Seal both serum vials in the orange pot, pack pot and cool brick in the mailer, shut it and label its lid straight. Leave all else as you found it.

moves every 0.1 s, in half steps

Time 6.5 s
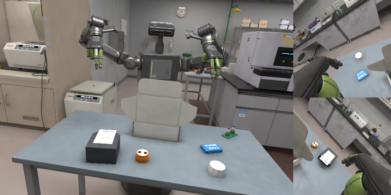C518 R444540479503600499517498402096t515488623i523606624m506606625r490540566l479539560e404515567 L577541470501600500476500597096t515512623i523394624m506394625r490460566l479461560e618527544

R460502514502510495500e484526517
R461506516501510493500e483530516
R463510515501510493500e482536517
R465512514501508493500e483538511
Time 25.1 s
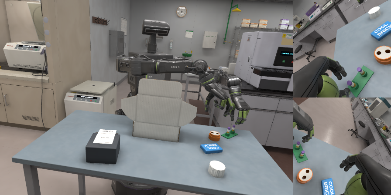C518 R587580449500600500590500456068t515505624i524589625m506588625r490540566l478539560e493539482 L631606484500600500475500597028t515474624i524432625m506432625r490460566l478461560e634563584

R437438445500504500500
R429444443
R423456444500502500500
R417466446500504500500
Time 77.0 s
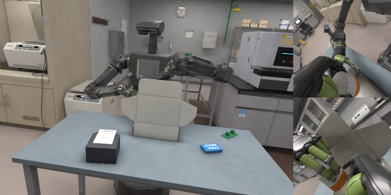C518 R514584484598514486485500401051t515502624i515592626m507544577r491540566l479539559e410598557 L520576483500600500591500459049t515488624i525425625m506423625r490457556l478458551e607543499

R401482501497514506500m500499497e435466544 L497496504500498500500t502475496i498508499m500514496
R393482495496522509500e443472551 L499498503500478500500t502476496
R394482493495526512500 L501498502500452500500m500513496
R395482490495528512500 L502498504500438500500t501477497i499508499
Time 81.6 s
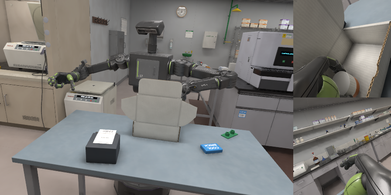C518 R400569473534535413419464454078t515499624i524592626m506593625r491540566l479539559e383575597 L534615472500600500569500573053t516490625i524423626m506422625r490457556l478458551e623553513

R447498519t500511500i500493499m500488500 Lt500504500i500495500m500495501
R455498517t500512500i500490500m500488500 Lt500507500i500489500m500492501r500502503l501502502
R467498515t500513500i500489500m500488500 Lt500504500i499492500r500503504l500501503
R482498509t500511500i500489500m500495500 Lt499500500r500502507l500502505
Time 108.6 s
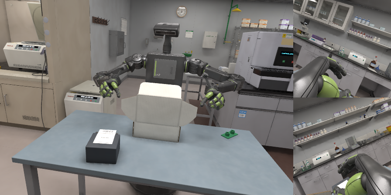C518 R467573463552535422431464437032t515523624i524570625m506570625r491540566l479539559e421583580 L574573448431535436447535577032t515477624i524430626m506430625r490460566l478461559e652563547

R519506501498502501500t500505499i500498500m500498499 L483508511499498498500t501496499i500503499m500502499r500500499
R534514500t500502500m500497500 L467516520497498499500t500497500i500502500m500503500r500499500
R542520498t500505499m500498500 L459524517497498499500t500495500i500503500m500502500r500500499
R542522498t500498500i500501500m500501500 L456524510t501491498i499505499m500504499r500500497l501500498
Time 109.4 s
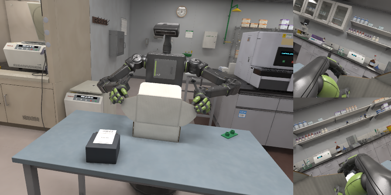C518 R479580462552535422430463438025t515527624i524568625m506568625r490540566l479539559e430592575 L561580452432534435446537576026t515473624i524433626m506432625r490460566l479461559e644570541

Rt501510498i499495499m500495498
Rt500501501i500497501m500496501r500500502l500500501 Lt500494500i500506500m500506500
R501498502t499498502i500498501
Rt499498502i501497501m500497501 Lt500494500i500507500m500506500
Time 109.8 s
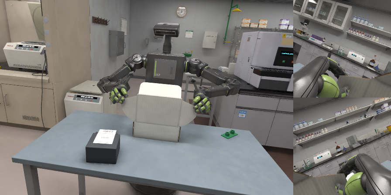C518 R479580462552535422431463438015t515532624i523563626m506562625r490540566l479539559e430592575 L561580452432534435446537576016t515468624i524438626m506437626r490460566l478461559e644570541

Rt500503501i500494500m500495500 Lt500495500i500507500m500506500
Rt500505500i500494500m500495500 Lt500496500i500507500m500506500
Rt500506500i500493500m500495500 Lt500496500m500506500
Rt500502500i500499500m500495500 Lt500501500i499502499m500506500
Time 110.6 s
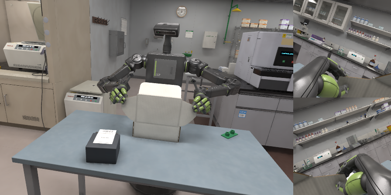C518 R480580462552535422431464438004t515537625i524556626m506555625r490540565l479540558e430592575 L561580452432534435446537576005t515465624i525444626m506446625r490460564l479461558e645570541

Ri498490497r500500497l501500497 Lr500500497l501500497
Rm499494497r500500497 Lr500500497
Rr500500497l501501498 Li498509497r500500497l501500498
R499496503498502501500r500500497l500500498 Lr500500497l500500498
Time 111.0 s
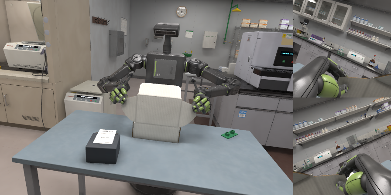C518 R480580462552535422431464438002t515538625i524555626m506554625r490540561l479540555e430592575 L561580452432534435446537576003t515464624i524444626m506446625r490460561l479461556e645570541

hold
Rr500500497l500500498 Lt502485495m500505498r500500497l500500498
Lt502484494m500505497l500499498
Rr500501498l500501498 Lr500499498l500499498
R496498502
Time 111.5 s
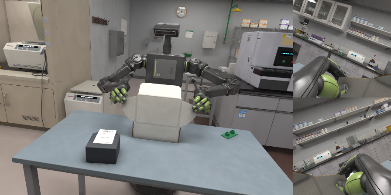C518 R480580462551535422430463438002t515538625i524555626m506554625r490540558l479540553e430592575 L561580452432534435446537576003t515464624i524445626m506447625r491460558l479460553e645570541

Li498509496r499499499l500499499
Ri498492497r499501499l500501499
hold
Li499507498r500499499l500499499
Rr500502499
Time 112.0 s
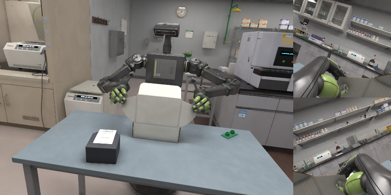C518 R480580462552535422431463438002t515538625i524555626m506554625r490541557l478542551e430592575 L561580452432535435446537576003t515463624i524445626m506447625r490458556l478458551e644570541

R498496505501504502500 L501498506501494497500
R501496511504512503500e503500494 L499498512503488496500
R504496516505522504500e513506486 L498498517504480495500
R509496520507528505500 L493496522506472494500
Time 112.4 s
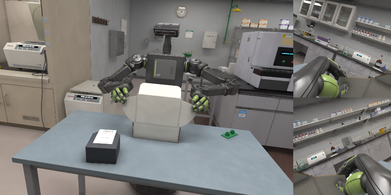C518 R480580463544537419426464443002t515537625i524555625m506555625r490543556l478542551e431593573 L561580454439537431441536572003t515463624i524446626m506446625r490458556l478458551e643570540

R510496524509532504500 L491496525508468494500
R515494524509534504500 L488496524510466493500e450504465
R519494524511534503500 L486496525511466494500e445502464
R520496521513536502500 L484496525512466496500e437504463
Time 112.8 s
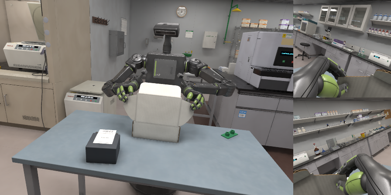C518 R482580468520546413414465462001t515539624i524555625m506556626r490543556l478542551e440596567 L560580459461546420425535556001t516462624i524446626m506445625r490458556l478458551e633571533

R521496518517528498500m500492496 L483496523518472500500
R522494516526516489500 L483494518528484506500t500487495m500507496r500499500
R521492514529508482500 L484492517532494513500
R520494512527504479500 L483492516532496517500
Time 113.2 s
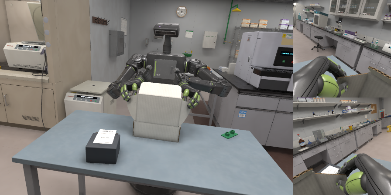C518 R486580471514560421407480468000t515540624i524554625m506556625r490543556l478542551e451596558 L557580463467560427417519553000t515460623i524447625m507446624r490457556l478458551e624571529

R522496511525504475500e532486471 L482494514528496519500
R523496508523504472500 L481496512527496522500
R521496505523504470500 L481496512525494525500
R521498505519504467500 L482498509524494528500e483500493
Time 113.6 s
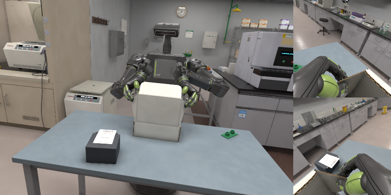C518 R490579473525568431405506471000t515541624i524553625m506555625r490543556l478542551e458594553 L553580465459568439414494550000t515461623i524447625m507447624r490457556l478458551e620571527

R521500505514506467500 L481498508520494530500
R520500503512506467500e526498489 L483498507519494531500
R519502501509506466500t501513494i499496498e509496495 L484502508514494531500
R516506505502506465500e503506505 L483506511508494532500
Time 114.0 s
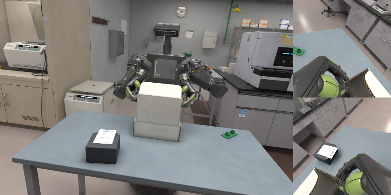C518 R493579474536566434407528477000t515539624i524553624m506554624r490543556l478542551e463594551 L550580467449566444415471544000t515462623i524447625m507446624r490457556l478458551e617572527

R514512513492502472500 L487512518498498526500
R510520524485498485500 L493518526486502516500
R509524529479496495500t502517494i499498500m499493497 L498524530480504509500t501485495i499505498m499506498
R509528529477494499500 L498528530478506505500
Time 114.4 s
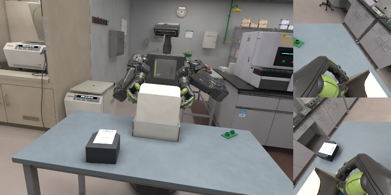C518 R495583478542553426410535474002t513538624i523553625m507557625r490543556l478542551e461601557 L550583472442553438419465547002t513463624i524447625m507444625r490457556l478458551e622579531

R506530528478494501500e485550558 L500530530479506502500t503485495m499509497
R504532525479494502500 L499534528479506502500
R503534523480492504500t504515495i499496499m499489495 L500534525479506500500e519544535
R502534521482494505500 L501534522480506497500e512552539
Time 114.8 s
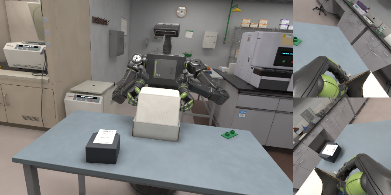C518 R495588483543543420410527467002t513538624i523554625m507557625r490543556l478542551e457610570 L550588476440543433420472553002t513463624i525447625m507444625r490457556l478458551e627587537

R502530517484496504500 L500530518482504496500e509546538
R500526513488496504500 L502528512487502498500e508536532
R498518508492496502500 L502518508492502498500e507522521
L503512505
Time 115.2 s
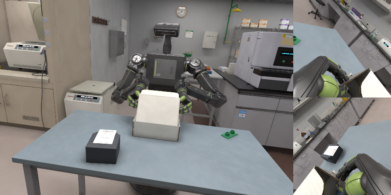C518 R496592485542536417409520463003t515537624i523554625m507555625r490543556l478542551e454613577 L550593479440536429420479557003t515464624i525447625m507445625r490457556l478458551e627594543

R496504502500498500500
R498504501t502518494m499492496
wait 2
Rt502516495i500497499m499493497 Lt501492498i499502499m499504498
Rt502514495i500498499m499494497 Lt501500500i500501500m500501500
Rt502513495 Lt500502500i500498500m500498500
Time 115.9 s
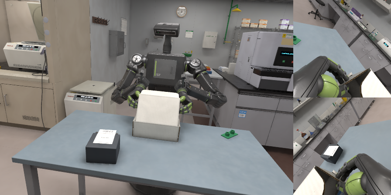C518 R496593486542536417409520463003t515537625i524554625m506555625r490543556l478542551e454613578 L550593479440536429420479557004t516465624i525446625m507445625r490457556l478458551e627595543

Rt502512496 Lt499504500i500496500m500495500
Ri499499500m499495498 Lt498509500i500487500m500487500r500501502l500501501
Rt501511497i500499500 Lt498512499i500486500m500488500r500503503l500500503
Lt499511499i499490500r500502506l500501503
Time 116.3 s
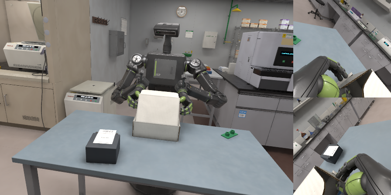C518 R496593485542536417409520463003t516537624i524555626m506555625r490543556l478542551e454613578 L551594479439537429421479557025t515474624i525435625m507434625r490459558l478459552e628595544

Lt500504500m499497500r500501504l501502506
R501502502 Lt500498500
Lr500500502l500500503
Rt500510497 L501494511504504503500t500497500r500500502l500500502
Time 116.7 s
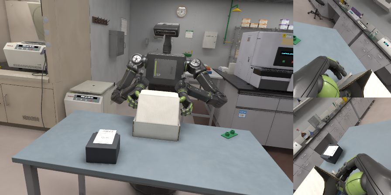C518 R496593485542536417409520463003t516538624i524555626m506556625r490543556l478542551e454613578 L551594479439537429421479557031t515477624i524431625m506431625r490460562l478461558e628595544

R501502502502500499500 L508490528508512507500r500500502e521510523
Rm500495498 L526484536516516509500r500500502e539504531
R504502503500500500500 L547480534523516508500r500500502e562478531
R503502501501502502500 L564478518525516505500t500512500i500487500m500487500e573454527
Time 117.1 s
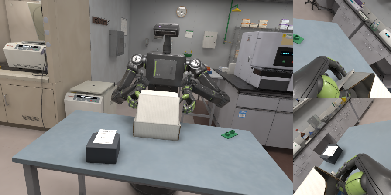C518 R496593486541537417409520464002t516538624i524555626m506556625r490543556l478542551e455614578 L556591485431541440428468562031t515477624i524431625m506431625r490460565l478461559e637594549

R501502502501502502500 L572476503528516501500t500515500i500484500m500484500e574440524
L554470494523518492500t500512500
L520460491514522484500i500495500m500495500
L494458492507528478500
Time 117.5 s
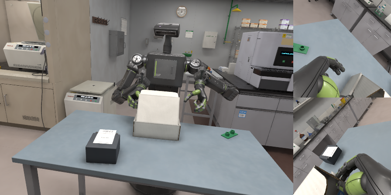C518 R496593486539537416408519466002t516539624i524555626m506556625r490543556l478542551e455614577 L567586485427553458435462565060t515490624i524416625m506416625r490460566l478461559e647582550

L480458492503530476500
R501500502 L478458493502528474500
L478458493502528474500
L478460493503530476500
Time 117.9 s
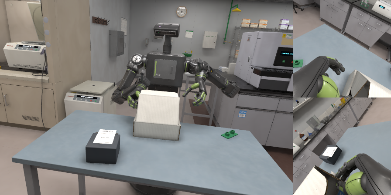C518 R496593486539538416408519466002t516539624i524555626m506556625r490543556l478542551e455614577 L563577483431568475444472578060t515491624i524416625m506415625r490460566l478461559e643575542

L477464494503530476500
L472468494501528477500
L470470495501528477500
L468472495503530476500
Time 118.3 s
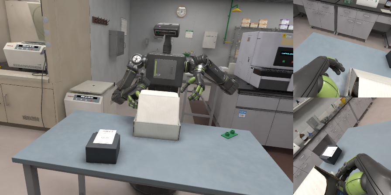C518 R496593486539538416408519466002t516539624i524555626m506556625r490543556l478542551e455614577 L558571482440580491458479589060t515491624i524416625m506415625r490460566l478461559e636567534

L466476495503528476500
L463480495501528477500
L461482496501530477500
L458486497503530476500
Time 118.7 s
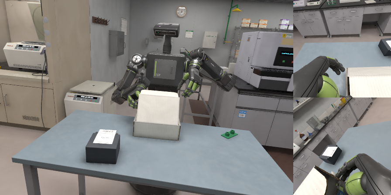C518 R496593486539538416408519465002t516539624i524555626m506556625r490543556l478542551e455614577 L551567481455589504476484596060t515491624i524416625m506415625r490460566l478461559e627560527

L455490497503528476500
L453492498501528477500
Rt499508497 L452496498501528477500
L452498498501528477500
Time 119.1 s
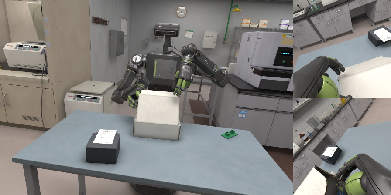C518 R496593486539538416408519465002t516539624i524555626m506556625r490543556l478542551e455614577 L541566481475596514494485599060t515491624i524416625m506415625r490460566l478461559e615554522

L450500499501528477500
Re498498501 L450500499501528477500e442466488
L450502499502530474500
L454500499501528477500
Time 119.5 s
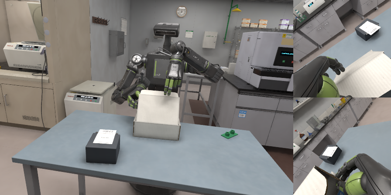C518 R496593486540538416408519465002t515539624i524555626m506556625r490543556l478542551e455614577 L531567480497598518513482598060t515491624i524416625m506415625r490460566l478461559e601547520

L458500502500524479500e452462498
R501500502 L467500502501520484500e462462502
L478498501501516488500
L488500502501510493500
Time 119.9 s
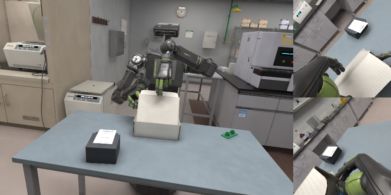C518 R496593486540537416408519465002t515538624i524555626m506556625r490543556l478542551e455614577 L524568480513597519526479594060t515491624i524416625m506415625r490460566l478461559e592540520

hold
hold
hold
L499512503502496499500
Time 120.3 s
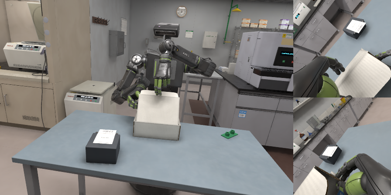C518 R496593486540538416408519465002t515538624i524555626m506556625r490543556l478542551e455614577 L523567480515597518527478594060t515491624i524416625m506415625r490460566l478461559e591540520

L497526504504492500500
L497528504504492500500
L497522504502494499500
L499512503502498499500
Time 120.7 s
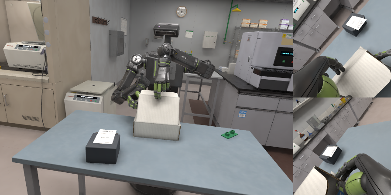C518 R496593486540538416408519465002t515538624i524555626m506555625r490543556l478542551e455614577 L523573481514597522522476594060t515491624i524416625m506415625r490460566l478461559e590543520

hold
hold
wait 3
L499498503
hold
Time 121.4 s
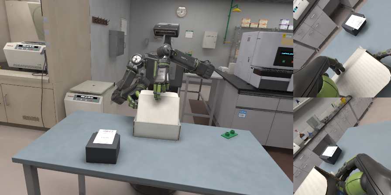C518 R496593486540538416408519465002t515538624i524555626m506556625r490543556l478542551e455614577 L522574481514596522522475594060t515491624i524416625m506415625r490460566l478461559e590543520

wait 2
Rt500504499i500499500m500497499
Rt500499500i500499500m500499500
Rt500498500i500502500m500502500
Rt500496500i500505500m500505500
Rt500490500i500513500m500512500r500499502l500499501
Rt500489500i499513499m500512500r500497503l500500503
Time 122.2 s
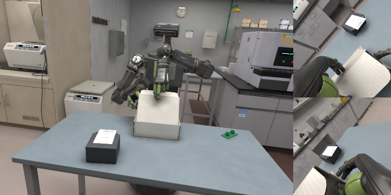C518 R496593486540538416408520465018t515531624i525563626m506564625r490542557l478541552e455614577 L522574481514596522522475594060t515491624i524416625m506415625r490460566l478461559e589543520

Rm500508500r500498506l501498505
Ri499503500r500499504l500499503 Lt501500500
Rr500500503l501498503
Rr500500502l501499503
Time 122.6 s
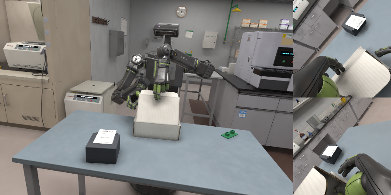C518 R496593486540538416408520465029t515525624i523569625m506569625r490540562l478539557e455614577 L522573481514596522522475594060t515491624i524416625m506415625r490460566l478461559e589543520

R499496507501496497500r500500502
R497492520505488493500r500500502
R490488532510478490500r500500502l500500501
R483484541514472488500r500500502l500500501
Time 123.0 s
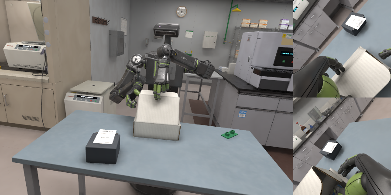C518 R495592491552539424414527456029t515525624i523569625m506569625r490540565l479539559e451613580 L522573481514596522522475594060t515491624i524416625m506415625r490460566l478461559e589543520

R461484534519476488500e437470522
R430482517527482490500e430456512
R426484494526482498500t500504500i500495500m500496500e439450496 L502500504496500500500
R453490471518478509500e460456480 L503502505492500502500
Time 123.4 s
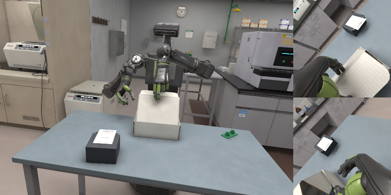C518 R481589493564548440423539450025t515527624i523566626m506567625r490540566l479539559e437605583 L522574481514597520522477595061t515491624i524415625m506415625r490460566l478461559e590543520

R482494453508474516500t500504500i500494500m500496500e480462467 L505504509490500503500
R500496444502472521500t500504500m500496500 L505504509488500504500i500501500
R507500440499470523500m500496500 L503506510488498504500t499500500
R508500439499470523500i500498500m500499500 L503506510489498501500
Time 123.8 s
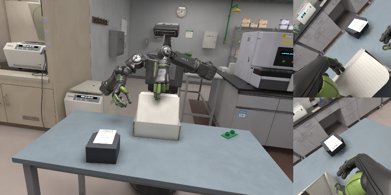C518 R480590482567558454429531436016t515531624i523562626m506563625r490540566l479539559e434597575 L522575482511598513522485596061t515491624i524415625m506415625r490460566l478461559e593545520

R508500439499470523500t500509497i500494498m500496498r500500498l500501498 L503506510489500501500
R510500438499470523500t500502500i500498500m500499500r500501500l500501500 L503508510488500502500
R510500438499468523500t500506498i500497499m500497499r500500499l500500499 L504508512488500504500
R511500440498468522500t501508498i499496499m500495499r500500497l500500498 L505506509488500504500i500501500
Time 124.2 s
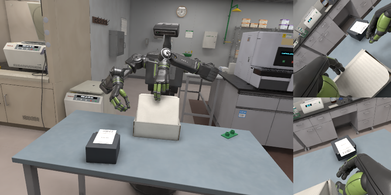C518 R481591467564571471444518419007t515537623i523558625m506560624r490540565l478539558e437590564 L522577484509600503522495597061t515491624i524415625m506415625r490460566l478461559e596547520

R511500440498470522500t500497501i500503500m500501501r500500501l500499501 L504506507488500502500
R511500440497470524500r500500502l500500502 L502506508489500501500
R517502441499470523500r500500502 L504506507489500501500
R529506448501470522500r500500501 L504506507488500502500i500501500
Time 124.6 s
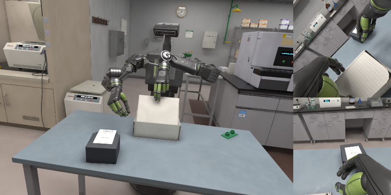C518 R482592455558580484460511409012t515534624i523561625m506561625r490540566l478539560e444582553 L522578484508600495522503597060t514491624i524416625m506415625r490460566l478461559e599548520

R548512459501472520500 L505506504488500504500t501499500
R568520471503474519500l501500500 L505506504488500504500
R587528481505476518500 L503506505488500502500i500501500
R599530490506476515500 L503508505488500502500
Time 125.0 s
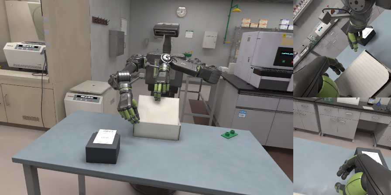C518 R498598448547588499480510402013t515533624i523561625m506561625r490540566l479539560e456575543 L522579485505599485522513597060t515490624i524416625m506415625r490460566l478461559e601550520

R594530498507478512500 L502508504488500502500
R576524503506484511500 L502506504489500501500
R553520510504490507500 L502506504489500501500t500501500
R532514522 L502506504489500501500
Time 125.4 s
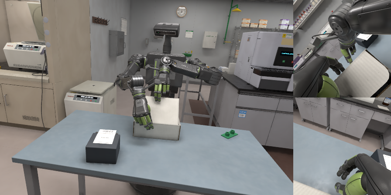C518 R513604449541591508491513401014t515533624i523561625m506561625r490540566l479539560e468573539 L523581485504597477522522595059t516490624i524416625m506415625r490460566l478461559e602551520

R517510523 L501510502488500502500e510508502
R505504513 L501516497481500503500e510508502
Re496498500 L501522493481500503500
L501524488486500503500i500499500
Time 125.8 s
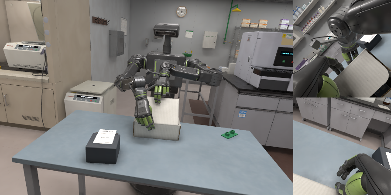C518 R514605451541591508490513401013t515533624i523561625m506561625r490540566l479539560e467576540 L523584484501594466522533592060t515491624i524417625m506415625r490460566l478461559e604553520

L501522486t500500501
L501528486500500500500
L501528488498500501500
L502532495492500502500
